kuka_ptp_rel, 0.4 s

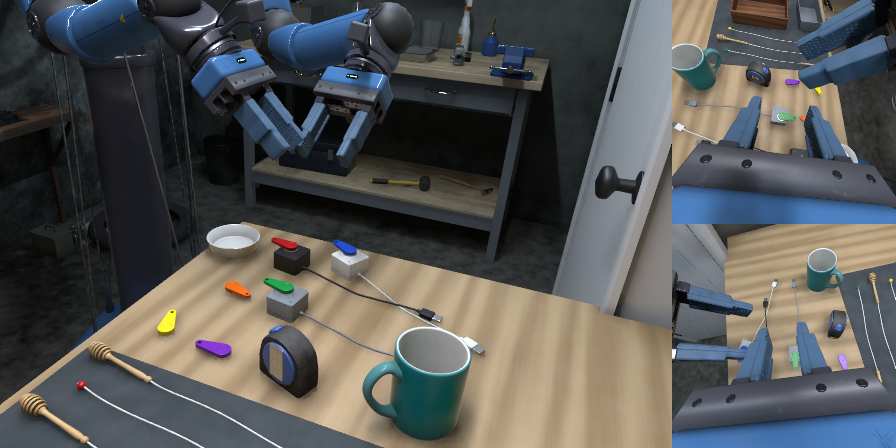R joints -22 41 67 14 -64 161, 739 106 249, 55 46 -69, 64 -77 0, 32. L joints 10 35 71 46 -83 117, 722 171 226, 43 -65 -63, -83 -56 0, 54. Torso joints 787. Camera 1348 -133 462, -79 41 -45, 44 90 5

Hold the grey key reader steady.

R: PTP_REL {A1 0.03, A2 0.24, A3 0.29, A4 -0.02, A5 -0.52, A6 0.11}
L: PTP_REL {A1 -0.02, A2 0.20, A3 0.38, A4 -0.07, A5 -0.39, A6 0.43}
SET_torso({t1 -13.6})
